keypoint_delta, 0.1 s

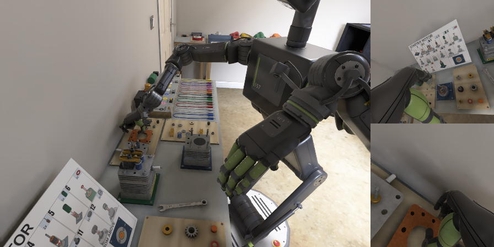R -242 637 839, -3 100 1, -100 -3 8, 27, tips 16 17 107, 16 76 108, 6 44 74, -10 41 66, -22 39 59. L 133 313 292, 0 100 0, 94 0 34, 96, tips 15 12 123, 21 -106 124, 4 -106 125, -13 -107 122, -28 -104 102. Base. Camera 652, 1 56 83, 100 -2 0

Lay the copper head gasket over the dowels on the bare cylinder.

R502510497504500500495500500t500500500m500500500r499500500l500500500 L500500500 B500500500
